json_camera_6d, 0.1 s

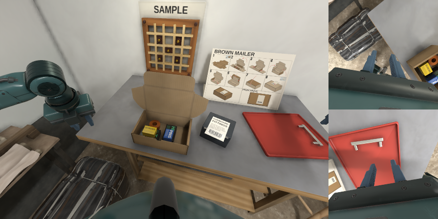R 632 64 483, -1 74 67, -1 67 -74, 38. L -281 52 448, -13 57 81, 89 -30 35, 34. Base. Head 0 42. Camera 1351, 0 -74 -67
{"right": {"position": [0.632, 0.064, 0.483], "rotation": [1.000, 0.013, 0.002, -0.007, 0.674, -0.738], "gripper": 0.038}, "left": {"position": [-0.281, 0.052, 0.448], "rotation": [-0.443, -0.766, 0.466, 0.888, -0.302, 0.347], "gripper": 0.034}, "base": [0.000, 0.000, 0.000], "head": [-0.001, 0.735]}

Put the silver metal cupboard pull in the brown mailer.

{"right": {"position": [0.667, 0.064, 0.488], "rotation": [0.996, 0.059, -0.061, -0.085, 0.677, -0.731], "gripper": 0.038}, "left": {"position": [-0.281, 0.052, 0.449], "rotation": [-0.443, -0.766, 0.466, 0.888, -0.301, 0.348], "gripper": 0.034}, "base": [0.000, 0.000, 0.000], "head": [0.000, 0.735]}
